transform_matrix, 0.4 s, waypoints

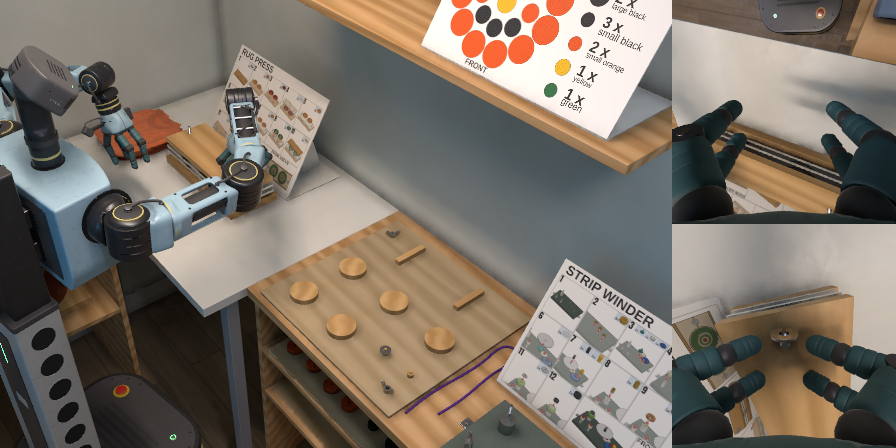R 551 -40 99, 0 0 -100, -93 36 0, 34, tips 19 -25 110, 19 25 109, -19 25 110, -19 -25 110. L 340 164 161, 3 -31 -95, 1 95 -31, 77, tips 19 47 131, 19 -47 131, -19 -47 131, -19 48 131. Base. Camera -531 -1308 1257, 59 51 -63, 66 -75 1
right matrix: -0.358 -0.934 0.001 0.551 -0.934 0.358 -0.001 -0.040 0.000 -0.001 -1.000 0.099; gripper: 0.034; thumb: 0.019 -0.025 0.110; index: 0.019 0.025 0.109; middle: -0.019 0.025 0.110; ring: -0.019 -0.025 0.110
left matrix: -0.999 0.007 0.034 0.340 -0.003 0.951 -0.310 0.164 -0.035 -0.310 -0.950 0.161; gripper: 0.077; thumb: 0.019 0.047 0.131; index: 0.019 -0.047 0.131; middle: -0.019 -0.047 0.131; ring: -0.019 0.048 0.131
base: 0.000 0.000 0.000

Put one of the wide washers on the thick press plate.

right matrix: -0.359 -0.933 0.002 0.550 -0.933 0.359 0.000 -0.040 0.000 -0.001 -1.000 0.083; thumb: 0.019 -0.026 0.110; middle: -0.019 0.024 0.110; ring: -0.019 -0.024 0.110
left matrix: -0.999 0.008 0.034 0.340 -0.003 0.951 -0.309 0.164 -0.035 -0.309 -0.950 0.161; gripper: 0.078; ring: -0.019 0.047 0.131
